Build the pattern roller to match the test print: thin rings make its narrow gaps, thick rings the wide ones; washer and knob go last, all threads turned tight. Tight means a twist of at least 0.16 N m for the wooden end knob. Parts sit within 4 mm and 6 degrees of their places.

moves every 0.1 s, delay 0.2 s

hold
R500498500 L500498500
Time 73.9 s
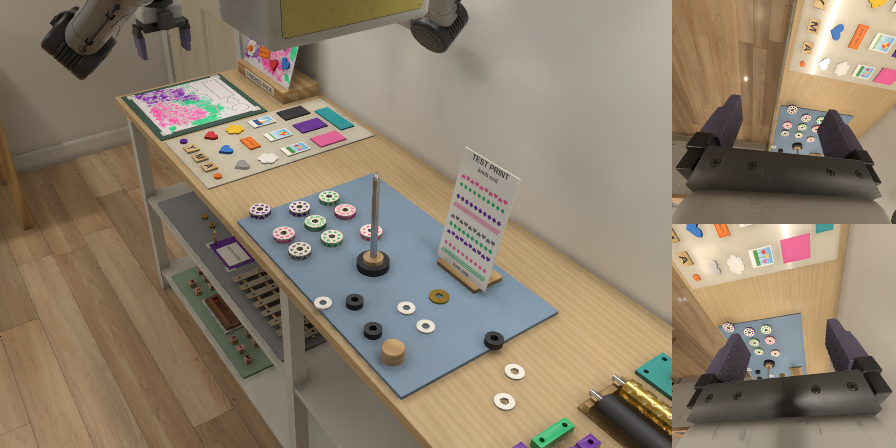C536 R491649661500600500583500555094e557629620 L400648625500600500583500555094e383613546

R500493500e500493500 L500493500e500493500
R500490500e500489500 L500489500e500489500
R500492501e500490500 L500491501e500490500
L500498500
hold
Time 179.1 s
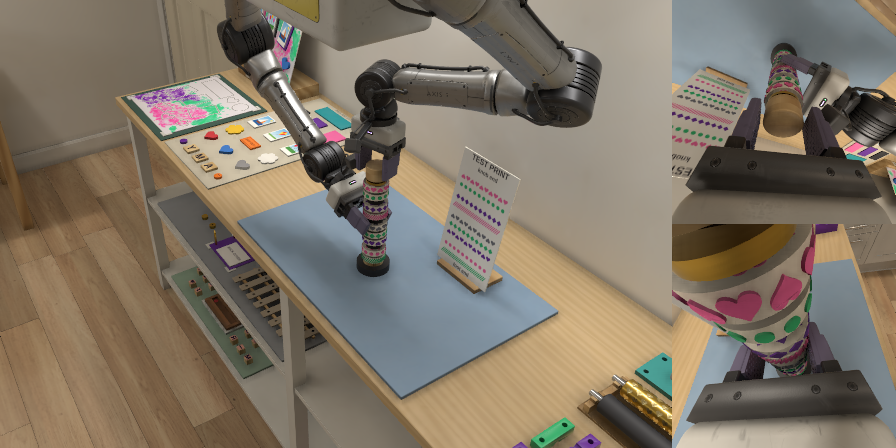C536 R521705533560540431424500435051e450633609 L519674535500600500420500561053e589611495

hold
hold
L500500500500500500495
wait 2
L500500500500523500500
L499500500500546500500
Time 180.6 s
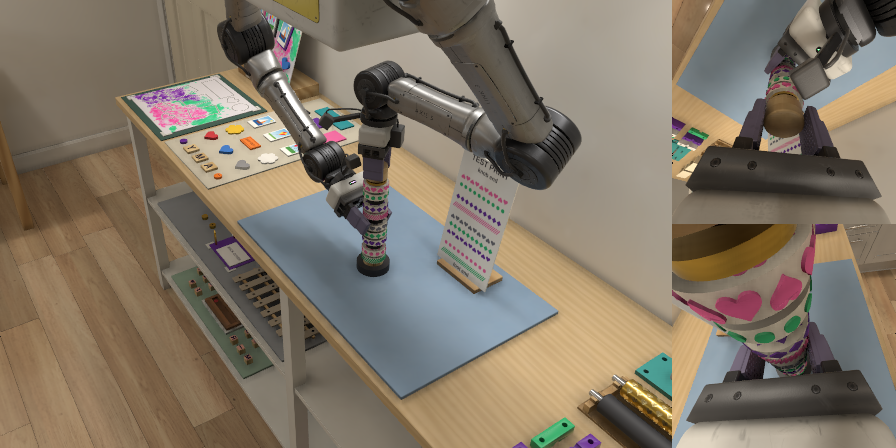C536 R521705533560540431424500435051e450633610 L519674535500600500550500586043e572631472

L499500500500557500500
L500500500500557500500
L499500500500557500500
L499500501500557500500e457514484
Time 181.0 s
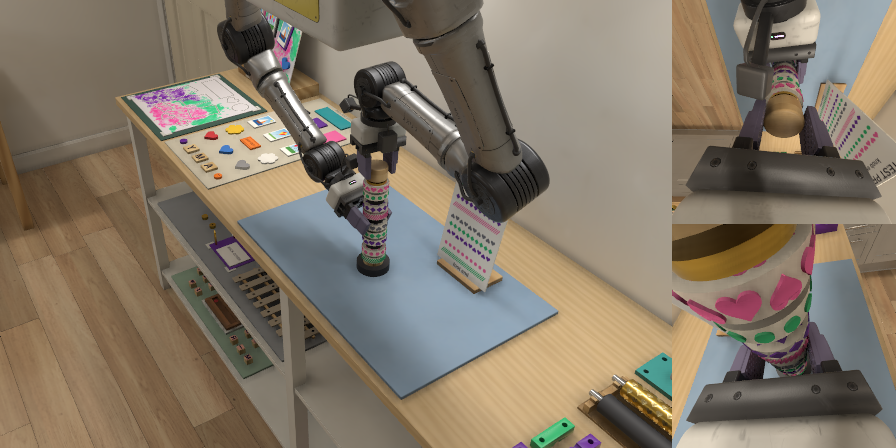C536 R521705533560540431424500435051e450633610 L519674535500600500595500531043e561637465

L500500501500556500500
L500500500500556500500
L500500500500557500500
L499500500500557500500
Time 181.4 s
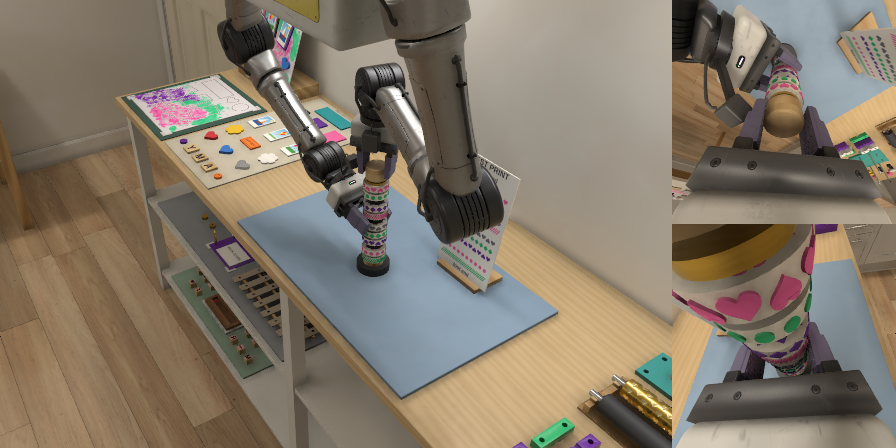C536 R521705533560540431424500435051e450633610 L519674535500600500582500442043e540644457

L499500500500557499500
L500500501500557499500
L500500501500557500500
L500500500500557500500
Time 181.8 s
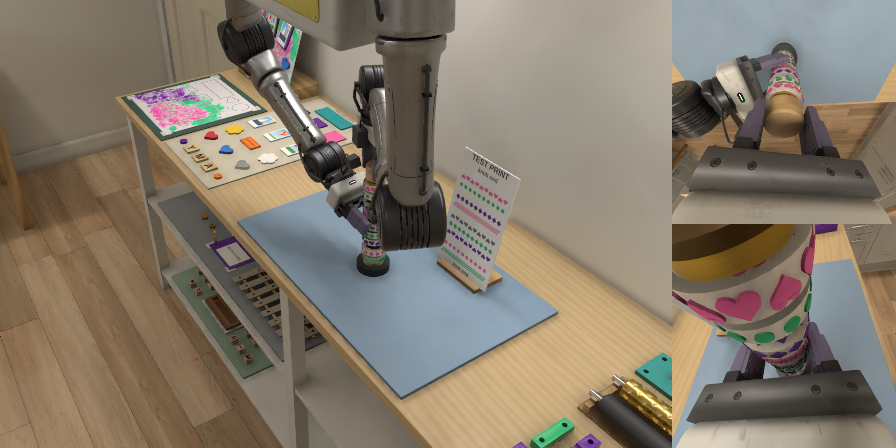C536 R521705533560540431424500435051e450633610 L519674535500600500522500403043e524645455

L499500500500556500500
L500500500500556500500
L500500501500557500500
L500500500500553500510e458486514
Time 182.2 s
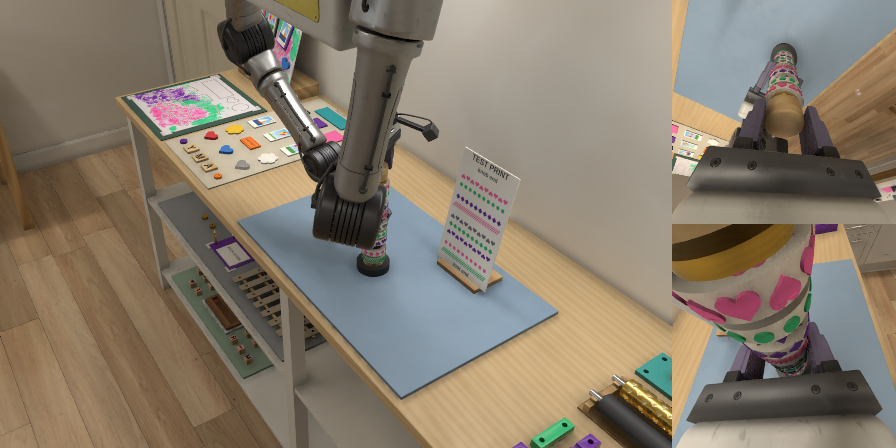C536 R521705533560540431424500435051e450633610 L519674535500600500443500418043e502643456

L499500500500535500500
L500500500500512499500e496499502
L500500501500481500500
L501499500500457500500
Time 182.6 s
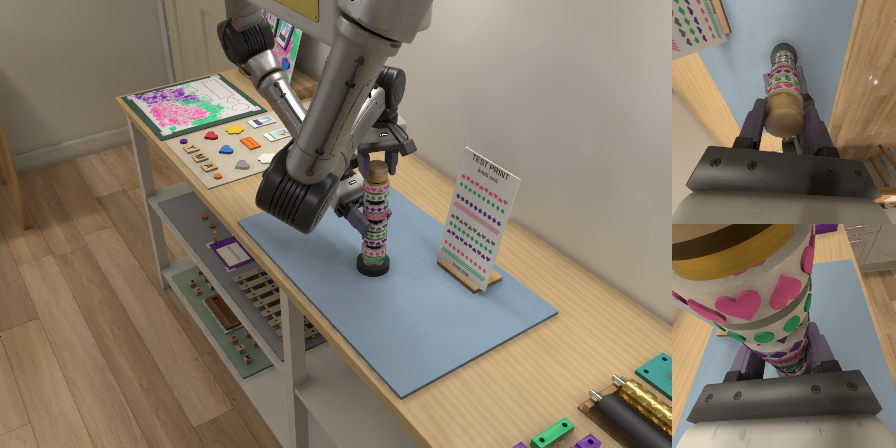C536 R521705533560540431424500435051e450633609 L519674534500600500403500474043e484638461

L501499500500445500500
L500500500500443500500e555512488
L500500500500442500500
L500500500500443500500
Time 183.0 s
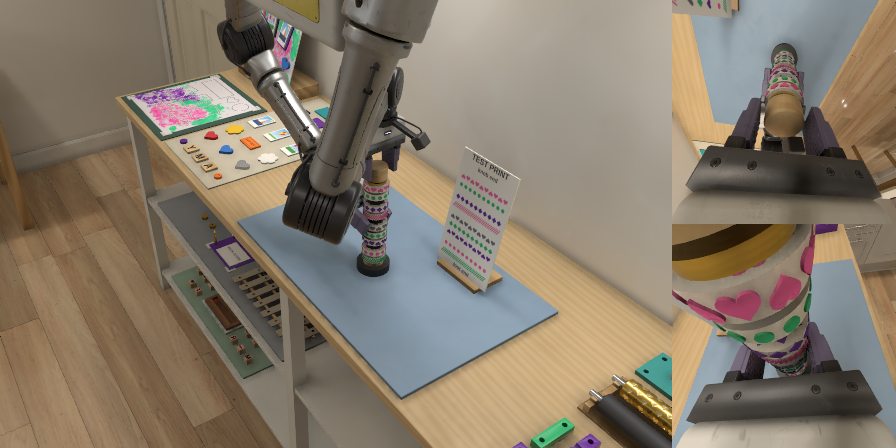C536 R521705533560540431424500435051e450633610 L519674535500600500426500432053e497642457

L499500500500443501500
L500500500500443501500
L501500500500443500500
L500500501500444500500
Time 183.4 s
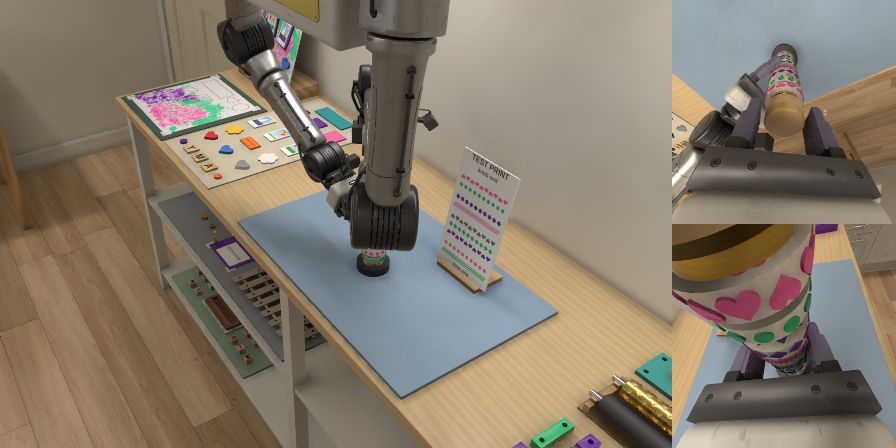C536 R521705533560540431424500435051e450633609 L519674535500600500501500400053e520645455

L500500500500444500500
L500500500500443500500
L500500500499443500500
L500500500499443500500
